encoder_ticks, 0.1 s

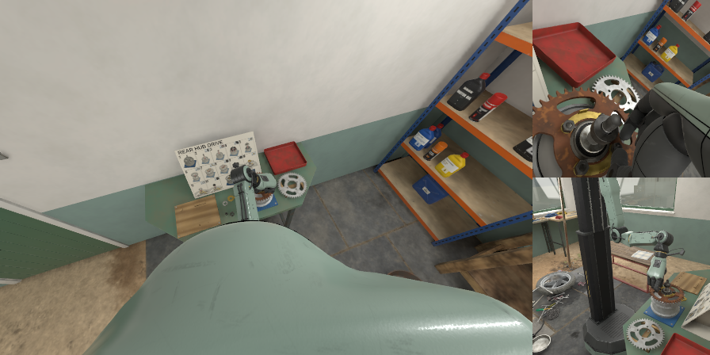R joints 2 6 98 -31 -93 70, 546 -113 146, -1 9 -100, 23 -97 -9, 5, tips 22 38 129, 24 74 131, 8 52 83, -13 49 75. Torso joints 826. Base. Head -14 58. Camera 97 -16 993, 52 -13 -84, -24 -97 0
2076,2119,3158,1700,987,2842,5,22,38,129,24,74,131,8,52,83,-13,49,75,826,0,0,2048,1890,2704

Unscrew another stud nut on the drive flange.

2060,2178,3078,1677,874,3054,5,22,39,129,24,74,131,8,52,87,-13,49,79,826,0,0,2048,1890,2704
